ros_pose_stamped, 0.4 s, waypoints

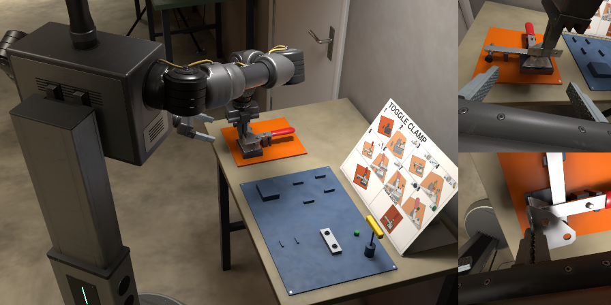R 522 -214 950, 0 0 -100, 65 -76 0, 3. L 489 -107 964, 42 -81 -41, -89 -46 0, 110. Camera -900 -823 2086, 71 33 -62, 41 -91 -2
right_pose: {position: {x: 0.5224, y: -0.2142, z: 0.9499}, orientation: {x: -0.939, y: -0.345, z: 0.000, w: 0.001}}
right_gripper: {position: 0.0034}
left_pose: {position: {x: 0.4890, y: -0.1066, z: 0.9644}, orientation: {x: 0.718, y: -0.434, z: 0.465, w: 0.283}}
left_gripper: {position: 0.1100}

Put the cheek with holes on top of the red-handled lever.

right_pose: {position: {x: 0.5279, y: -0.2117, z: 0.9499}, orientation: {x: -0.939, y: -0.344, z: -0.003, w: 0.001}}
right_gripper: {position: 0.0000}
left_pose: {position: {x: 0.4886, y: -0.1074, z: 0.9650}, orientation: {x: 0.718, y: -0.434, z: 0.465, w: 0.282}}
